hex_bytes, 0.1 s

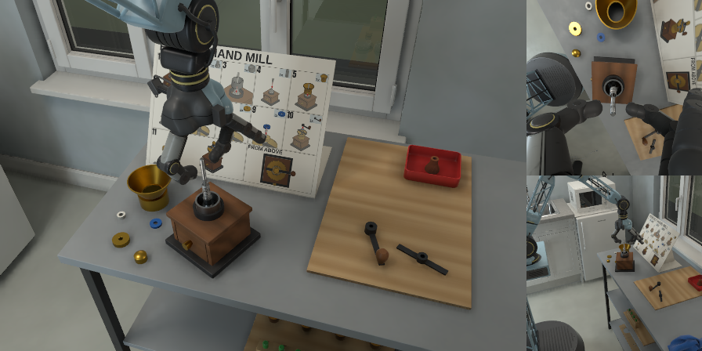R -124 571 677, 0 100 1, 65 -1 76, 36, tips 0 -31 159, 30 121 160, 0 29 161, -30 121 160. Base. Camera 769, -2 66 75, 100 3 0

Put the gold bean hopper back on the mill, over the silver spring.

87A7FE7EE7F6805701A1C8007D68428008217F580082C840800800800800800800
